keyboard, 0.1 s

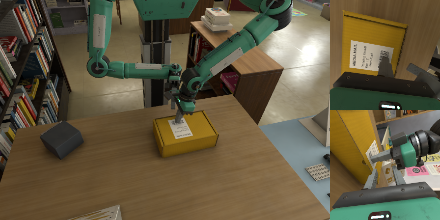R 54 616 723, -4 15 -99, 1 -99 -15, 42. L 74 658 661, -20 98 -6, -28 0 96, 0. Base. Camera 750, 2 67 74, 100 -3 0

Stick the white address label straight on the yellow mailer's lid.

R> a15 r8 s6 i2 q3 z17 L> a1 r8
